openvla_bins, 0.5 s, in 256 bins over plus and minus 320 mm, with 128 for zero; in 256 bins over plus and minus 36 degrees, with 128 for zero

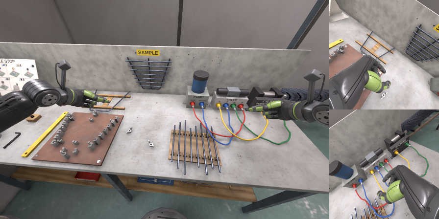R 379 -4 516, -65 12 75, 73 -16 66, 18, tips 15 24 124, 15 70 125, 7 44 74, -10 41 66, -21 39 60. L -278 -44 563, 73 23 65, 60 24 -76, 14, tips 15 -26 125, 15 -67 125, 7 -43 74, -10 -40 66, -21 -39 60. Base. Camera 554, 0 -73 -68

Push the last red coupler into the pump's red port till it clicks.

done
